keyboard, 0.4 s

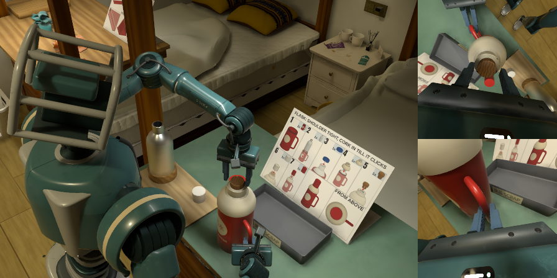R 119 1047 798, 4 50 86, 100 0 -4, 12. L 79 866 886, 1 100 -1, -93 1 37, 56. Base. Camera 1156, 0 63 78, 100 0 0

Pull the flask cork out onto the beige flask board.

R> x12 L> f7 x25
